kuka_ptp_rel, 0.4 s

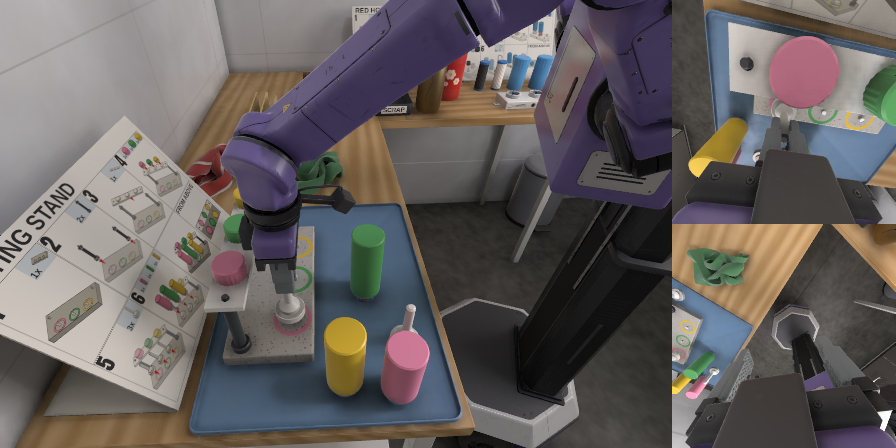R joints 154 34 59 105 105 110 -135, 394 -117 380, 0 0 -100, -41 -91 0, 94. L joints 147 28 -10 93 -7 -58 26, 499 447 130, 0 0 -100, 35 -94 0, 13. Torso joints 742. Camera 317 741 529, 25 -71 -66, -95 -32 -1

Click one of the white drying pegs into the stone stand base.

R: PTP_REL {A1 -0.04, A2 -0.05, A3 -0.01, A4 -0.07, A5 0.00, A6 0.00, A7 -0.02}
L: PTP_REL {A1 -0.79, A2 0.08, A3 0.11, A4 0.13, A5 -0.34, A6 1.01, A7 -0.21}
L: GRIP(0.0)
